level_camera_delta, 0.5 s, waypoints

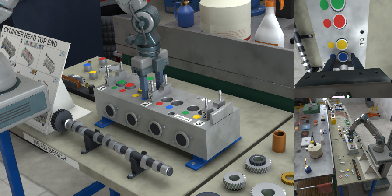R -36 582 1274, 0 100 0, 71 0 71, 50. Base. Camera 712, -4 43 90, 100 9 0

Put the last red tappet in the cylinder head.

R480440560499487501500 B500500500
